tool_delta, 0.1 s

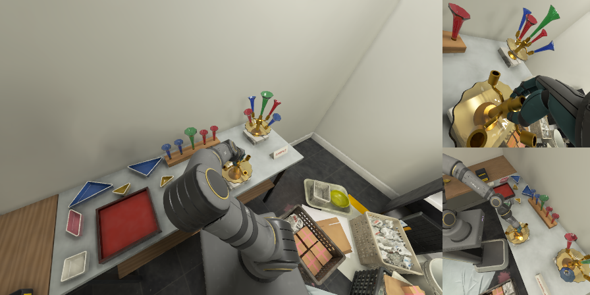R 94 616 442, 0 100 -1, 68 0 73, 22, tips 6 22 103, 20 56 104, 5 58 104. Camera 768, 2 76 65, 100 -3 0

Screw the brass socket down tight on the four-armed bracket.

R499501501499500517484t511526490i498489496m500489496
